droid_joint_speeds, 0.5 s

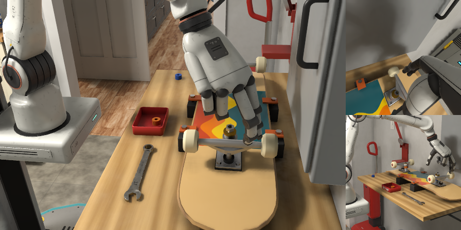R joints 21 10 94 -22 57 25, 642 -206 182, 4 28 -96, 59 -78 -21, 135, tips 21 -10 176, 34 145 178, 9 147 178, -14 57 94, -31 55 85. Torso joints 492. Base. Camera 647 -902 573, -16 85 -50, 99 16 -4

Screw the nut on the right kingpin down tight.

[0.26, 0.02, 0.08, 1.12, -0.17, -1.79, 0.37, 0.000, 0.041, -0.001, 0.000, -0.040, 0.000, 0.000, -0.039, -0.001, 0.000, 0.000, 0.000, 0.000, 0.000, 0.000, 0.000, 0.000, 0.000, 0.000]
